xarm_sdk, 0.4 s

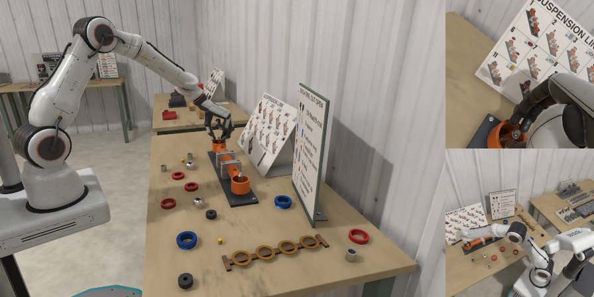R 738 168 101, -1 0 -100, 94 -33 -1, 24, tips 21 44 177, 34 89 178, 9 90 178, -14 60 80, -31 60 73. Base. Camera 115 -902 549, 48 79 -38, 85 -53 -3
arm.set_servo_cartesian([738.4, 167.9, 101.1, -179.6, 0.3, 70.8])
arm.set_gripper_position(150)
arm.move_thumb(21.5, 43.9, 176.6)
arm.move_index(33.9, 89.0, 177.8)
arm.move_middle(8.7, 89.6, 177.7)
arm.move_ring(-14.0, 59.9, 79.7)
arm.move_little(-31.2, 59.5, 72.6)
base.move(0.0, 0.0, 0.0)

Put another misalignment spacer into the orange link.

arm.set_servo_cartesian([709.3, 167.2, 134.2, -179.7, 0.3, 67.7])
arm.set_gripper_position(281)
arm.move_thumb(21.5, 33.5, 176.6)
arm.move_index(34.0, 99.4, 177.8)
arm.move_middle(8.7, 99.9, 177.7)
arm.move_ring(-13.9, 56.9, 91.3)
arm.move_little(-30.6, 56.0, 80.8)
base.move(-0.1, 0.2, 0.0)
